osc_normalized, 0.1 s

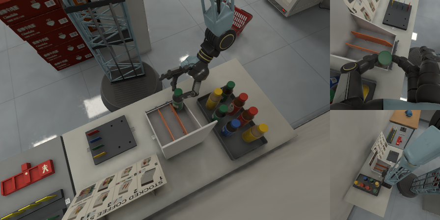R 567 305 225, 24 -58 -77, -91 -42 3, 31, tips 0 -29 175, 30 99 175, 0 26 177, -30 99 175. Base. Camera 913 184 902, -38 5 -93, 24 97 -4

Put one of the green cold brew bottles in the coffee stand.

[-0.002, -0.002, -0.023, 0.000, 0.000, 0.000, 0.78, 0.000, 0.000, 0.000, 0.000, 0.000, 0.000, 0.000, 0.000, 0.000, 0.000, 0.000, 0.000, 0.000, 0.000, 0.000]
